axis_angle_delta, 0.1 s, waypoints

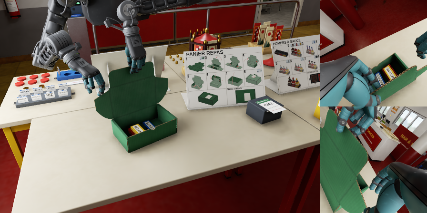R 415 -255 1035, 8 5 -100, 82 56 9, 40, tips 15 19 125, 23 74 126, 6 74 126, -10 40 66. L 398 -87 1089, -34 -4 -94, -93 -10 34, 10, tips 15 -32 124, 24 -58 125, 6 -56 125, -10 -40 66. Base. Camera 1310 -397 1474, -78 37 -51, 44 90 -3

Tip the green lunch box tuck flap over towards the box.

right position: 0.0 0.1 0.0; gripper: 4.0; thumb: 0.0 0.0 0.0; index: 0.0 0.0 0.0; middle: 0.0 0.0 0.0; ring: 0.0 0.0 0.0
left position: 1.4 0.1 -0.3; rotation: 0.01 1.00 0.00 1.1; gripper: 0.5; thumb: 0.0 0.1 0.0; index: 0.0 0.7 0.0; middle: 0.0 0.4 0.0; ring: 0.0 0.0 0.1
base: 0.0 -0.1 0.0
